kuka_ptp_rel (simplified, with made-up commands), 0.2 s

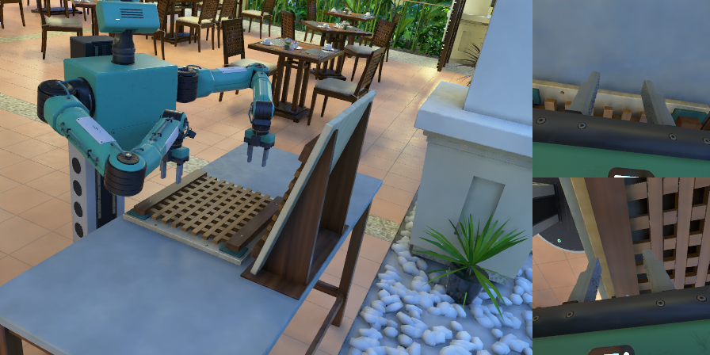R joints 79 6 -91 131 80 -96 19, 272 47 98, 0 0 -100, 96 27 0, 53. L joints 89 91 -97 137 -96 85 -28, 358 400 108, 1 0 -100, 96 27 1, 53. Torso joints 614. Base. Camera 1467 -943 863, -56 71 -43, 74 66 13

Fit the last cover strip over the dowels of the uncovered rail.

R: PTP_REL {A1 0.51, A2 6.46, A3 0.38, A4 2.77, A5 0.23, A6 0.39, A7 -3.70}
L: PTP_REL {A1 -0.03, A2 0.03, A3 -0.03, A4 -0.01, A5 -0.04, A6 -0.06, A7 -0.04}
